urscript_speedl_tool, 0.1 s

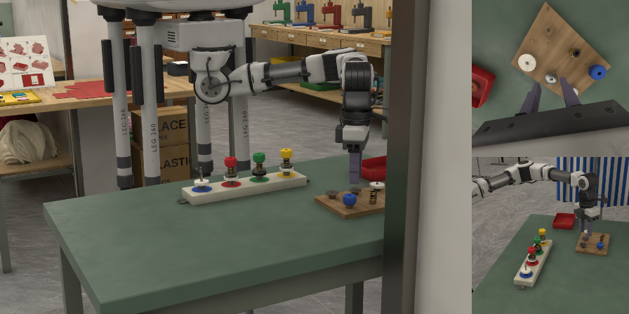R 260 442 1414, 1 100 0, -28 0 -96, 39. Base. Camera 500, -1 27 96, 100 3 0

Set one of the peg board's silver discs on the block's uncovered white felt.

speedl(in_tool([0.002, 0.009, -0.001, 0.00, 0.00, 0.00]), a=5)
rq_move(165)
set_base([0.000, 0.000, 0.00])
